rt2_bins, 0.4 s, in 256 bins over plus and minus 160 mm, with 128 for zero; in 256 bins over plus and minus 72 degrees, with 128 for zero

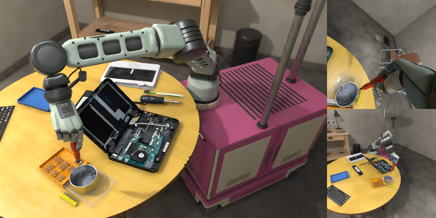R 926 325 992, 15 -7 -99, -17 98 -9, 3, tips 14 32 104, 16 61 108, 5 34 54, -8 32 49, -18 32 45. Camera 917 862 1523, -32 -68 -66, -91 42 0

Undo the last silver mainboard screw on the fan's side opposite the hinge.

0 127 130 132 128 128 128 255 128 128 128 128 128 128 128 128 128 128 128 128 128 128 128
